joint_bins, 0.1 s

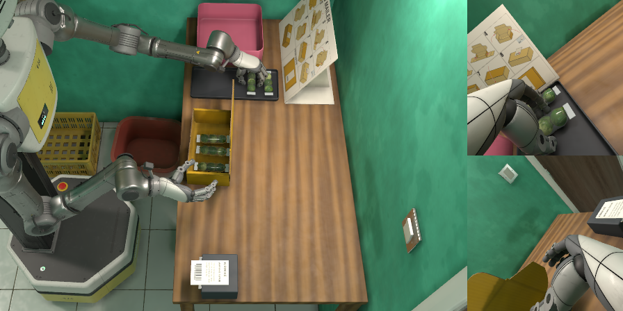R joints -2 1 -21 125 -8 -53 101, 591 -105 992, 60 77 -22, 72 -64 -26, 79, tips 11 3 134, 25 98 136, 7 98 136, -12 99 131. L joints 26 33 -18 79 24 -55 21, 741 401 827, 10 0 -99, -99 -2 -10, 42, tips 14 -21 134, 25 -79 136, 7 -80 135, -12 -80 132. Torso joints 784. Base. Camera 668 -899 2418, 1 52 -85, 100 4 4

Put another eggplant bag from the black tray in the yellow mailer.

128 128 128 128 128 128 128 195 128 128 128 128 128 128 128 128 128 128 128 128 127 128 128 129 128 128 128 103 128 128 128 128 128 128 128 128 128 128 128 128 128 128 128 128
